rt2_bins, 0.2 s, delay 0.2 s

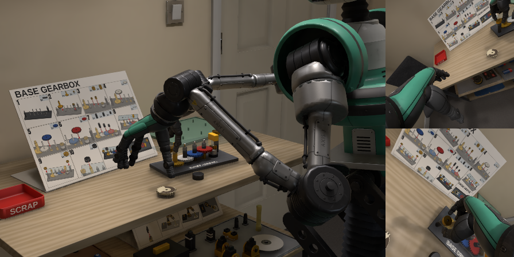R 535 118 90, 0 1 -100, 99 -10 0, 22, tips 14 21 124, 15 72 126, 7 44 72, -10 40 63, -21 40 58. L 315 456 174, 0 0 -100, -100 0 0, 96, tips 15 12 123, 21 -106 124, 4 -106 125, -13 -107 122, -28 -104 102. Base. Camera -414 1284 580, 57 -77 -28, -80 -59 0

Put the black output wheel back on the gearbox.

0 128 128 129 128 128 128 196 128 128 128 128 128 128 128 128 128 128 127 128 128 128 129 128 128 128 128 128 128 0 128 128 128 128 128 128 128 128 128 128 128 128 128 128 128 128 128 128
